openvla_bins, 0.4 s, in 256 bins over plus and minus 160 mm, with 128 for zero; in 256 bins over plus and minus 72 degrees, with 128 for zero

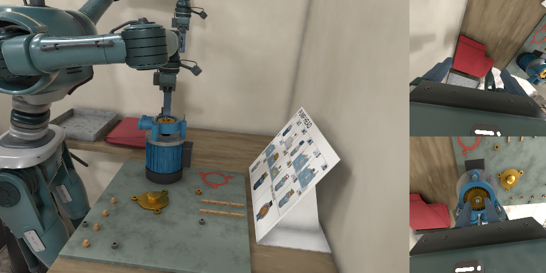R -119 -85 988, -9 92 37, 6 38 -93, 30. L -96 -367 1297, -8 92 38, 10 38 -92, 110. Base. Camera 553, 8 -92 -38

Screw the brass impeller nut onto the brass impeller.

172 129 91 129 112 122 70 128 128 128 128 128 128 255 128 128 128
